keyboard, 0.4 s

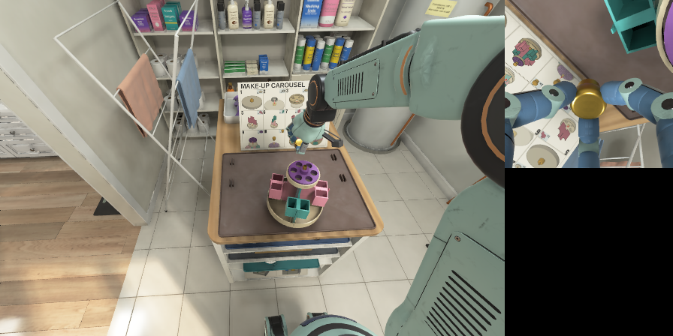R 155 448 488, -3 92 39, -93 12 -35, 22, tips 0 -20 146, 16 9 146, -16 9 145. Base. Camera 1533, 0 76 64, 100 0 0

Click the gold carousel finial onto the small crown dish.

> a1 r51 s82 k18 l2 x15 thumb 0 1 0
